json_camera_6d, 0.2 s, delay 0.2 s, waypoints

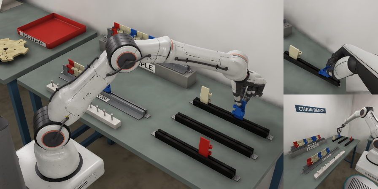R 411 27 1591, 4 79 62, 67 -48 56, 0, tips 22 55 176, 33 76 177, 9 76 178, -14 57 85, -30 57 77. Base. Camera 1097, -2 -80 -60
{"arm": {"position": [0.411, 0.027, 1.591], "rotation": [-0.739, -0.391, 0.549, 0.672, -0.480, 0.563], "gripper": 0.000, "thumb": [0.022, 0.055, 0.176], "index": [0.033, 0.076, 0.177], "middle": [0.009, 0.076, 0.178], "ring": [-0.014, 0.057, 0.085], "little": [-0.030, 0.057, 0.077]}, "base": [0.000, 0.000, 0.000]}

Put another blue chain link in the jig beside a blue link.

{"arm": {"position": [0.370, -0.003, 1.582], "rotation": [-0.730, -0.403, 0.553, 0.683, -0.474, 0.556], "gripper": 0.000, "thumb": [0.022, 0.067, 0.173], "index": [0.032, 0.072, 0.176], "middle": [0.009, 0.070, 0.175], "ring": [-0.015, 0.059, 0.081], "little": [-0.030, 0.058, 0.074]}, "base": [0.000, 0.000, 0.001]}
